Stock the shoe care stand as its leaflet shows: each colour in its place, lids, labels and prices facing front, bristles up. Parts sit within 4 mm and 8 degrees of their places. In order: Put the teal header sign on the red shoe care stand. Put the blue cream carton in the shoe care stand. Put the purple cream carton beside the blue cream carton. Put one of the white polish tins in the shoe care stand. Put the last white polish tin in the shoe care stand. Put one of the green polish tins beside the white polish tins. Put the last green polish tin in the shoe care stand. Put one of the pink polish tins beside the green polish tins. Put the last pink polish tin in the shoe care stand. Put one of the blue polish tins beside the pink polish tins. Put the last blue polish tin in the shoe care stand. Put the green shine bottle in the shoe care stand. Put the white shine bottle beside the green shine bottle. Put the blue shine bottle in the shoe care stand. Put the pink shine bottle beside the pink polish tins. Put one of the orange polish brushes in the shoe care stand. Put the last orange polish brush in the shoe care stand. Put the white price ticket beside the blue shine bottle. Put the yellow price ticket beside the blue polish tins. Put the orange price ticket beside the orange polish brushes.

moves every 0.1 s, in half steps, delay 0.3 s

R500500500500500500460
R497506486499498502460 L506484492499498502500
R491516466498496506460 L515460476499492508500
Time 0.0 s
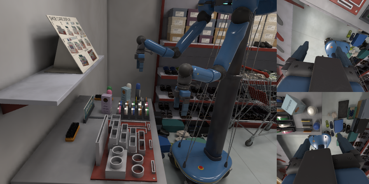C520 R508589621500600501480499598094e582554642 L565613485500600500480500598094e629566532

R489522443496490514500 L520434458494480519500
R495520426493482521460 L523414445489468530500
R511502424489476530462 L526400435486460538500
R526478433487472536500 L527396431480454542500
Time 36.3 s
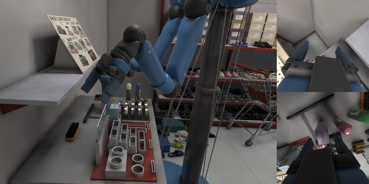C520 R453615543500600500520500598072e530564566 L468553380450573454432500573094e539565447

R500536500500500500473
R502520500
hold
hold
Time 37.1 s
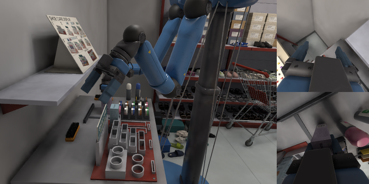C520 R453630542500600500520500598049e530565566 L468553380450573454432500573094e539565447

R500470498
R505454495498510502500
R510440490497526505500
R521428478496540507500
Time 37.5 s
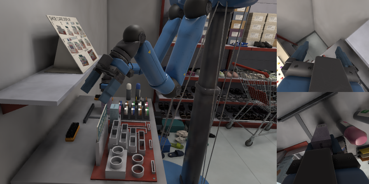C520 R453626542500600500520500598048e530565566 L468553380450573454432500573094e539565447

R527420467494552507500
R532426455493558503500
R532438445494562501500
R533456439494562499500
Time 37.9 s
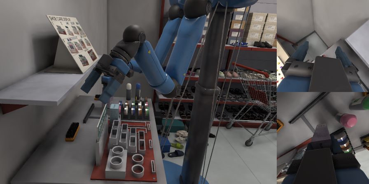C520 R456613539495600498542504591048e534566567 L468553380450573454432500573094e539565447

R534472433493562496500
R533490427495562493500
R532506425498560491500
R530526424500558492500
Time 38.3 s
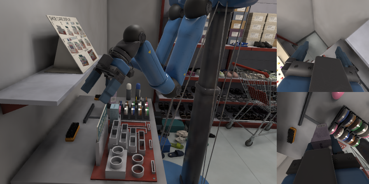C520 R464601526492600497579508561048e536566564 L468553380450573454432500573094e539565447

R527542430500556492500
R519546447502544492500
R511546467501530494500
R505540485500516498500
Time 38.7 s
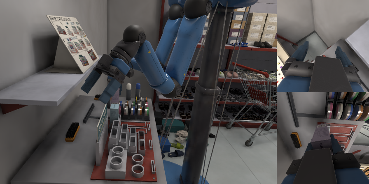C520 R471604510497600499598503520048e535565558 L468553380450573454432500573094e539565447

R503530496
R502516502
hold
hold
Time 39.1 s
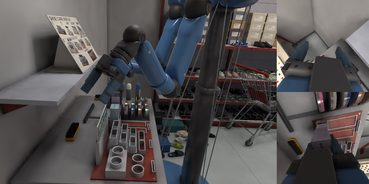C520 R473615503500600500600500500048e535564554 L468553380450573454432500573094e539565447

hold
R500502500
R500504500
R500510502
R500514502
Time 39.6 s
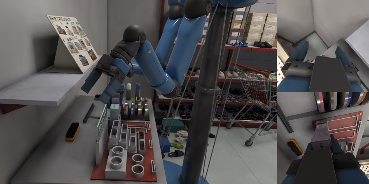C520 R473615503500600500600500501048e535564554 L468553380450573454432500573094e539565447

R500518500
R500520500
R500520500
R500516500
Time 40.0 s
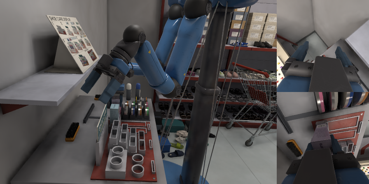C520 R473618503500600500600500501048e535564554 L468553380450573454432500573094e539565447

R500508500
hold
hold
R502500500500500500511 L501510525502496498460
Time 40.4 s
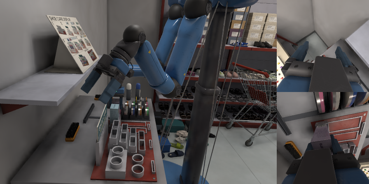C520 R473622503500600500600500501048e535564554 L468553380450573454432500573094e539565447

R502496500 L502522551505492495460
R500476500 L505534577507488493460
R500454500 L507542595510484492460
R500440502 L509548604512482490461
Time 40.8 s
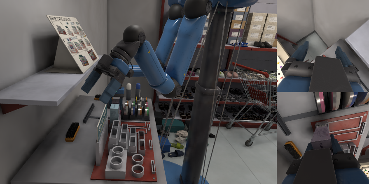C520 R473622503500600500600500501048e535564554 L468555384452575454430499572094e540566450

R501436504 L509550604514482491500
R497436514498494502500 L512550602516482491500
R494444529497488505500 L514552603516484491500
R491460564496482507500 L516550603514484493500
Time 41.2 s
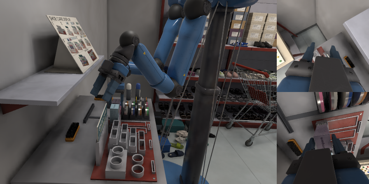C520 R473612504500600500600500501059e535564554 L470565405463581455422499562046e546569461

R491476594496476509500 L516550603513486495500
R498490612498476510500 L515548605513488497500
R502498619500476510500 L517548606513490497500
R506502620502478509500 L518548602513492498500
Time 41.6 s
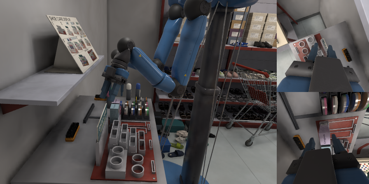C520 R471602511496600497599504509059e536565558 L472575425472587459415498553034e551571466

R508504620505480507500 L518544593511494498500
R510506619507480506500 L514536572509496498500
R512506619507482504500 L510526551506498499500
R514506619507482504500 L505512527
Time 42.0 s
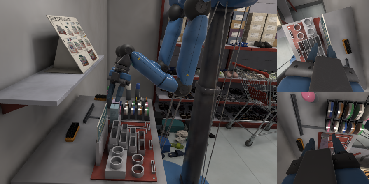C520 R472600537490599495596511527059e547570570 L476586448477591464411495545034e559571469

R516506620510482502500
R519506618510484500500 L500500502
R521508619509484498500 L500500500
R524510621509484496500
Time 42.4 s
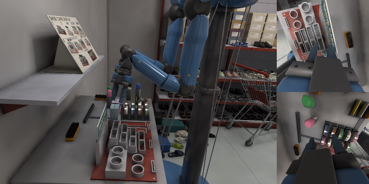C520 R474601564487599497590513542059e557571576 L478591460479592467410494543034e562571469

R527512620507486493500
R529516618506486493500
R532520615504488493500
R538528612504492493500
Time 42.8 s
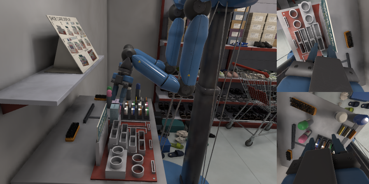C520 R479603590489599501584509553059e561571577 L478592460479592468410494543034e562571469

R545536607502494492500
R553544601500496492500
R557550591499500494500
R563556580499500494500
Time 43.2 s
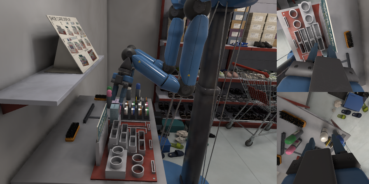C520 R488609618494600502579503562059e558571579 L478592460479592468410494543034e562571469

R565558570
R557550552
R542538533500502498500
R523520517
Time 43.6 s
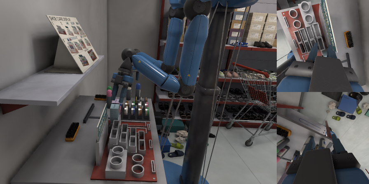C520 R500618636499600500578501563059e558571581 L478591460479592468410494543034e562571469

hold
hold
hold
hold
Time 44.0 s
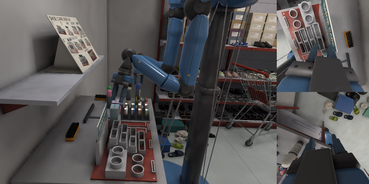C520 R509626644500600499578501562059e559571581 L478591460479592468410494543034e562571469

B500499500
B498495500
B495487500
B493477500
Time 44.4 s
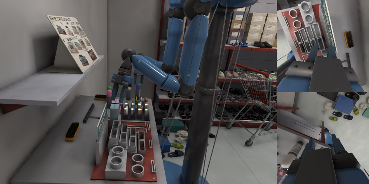C520 R509626644500600500578500562059e559571581 L478592460479592468410494543034e562571469

R503504507 B491469499
B489464499
B487461499
B487460500
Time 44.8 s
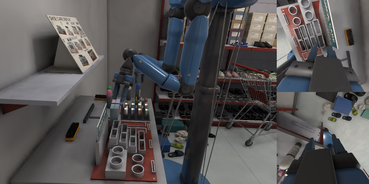C520 R511626650500600500578500562059e561571587 L480592466479593468410494543034e564571474

B488461500
B489465500
B491472499
B493479499
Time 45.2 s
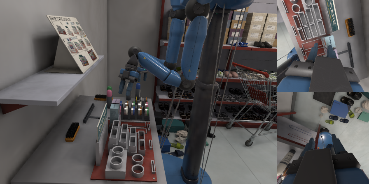C520 R518627672500600500578500562059e568571608 L487591488479592468410494543034e571571496

B496487500
hold
hold
L500520510504498499500 B500500500
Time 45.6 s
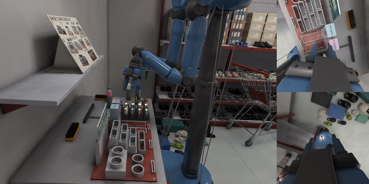C520 R521627682500600499579501562059e571571619 L490591499479592468410494543034e574571506

L502540533507492495500
L505556558518482491500
L503568574529472487500
L499578577536466485500
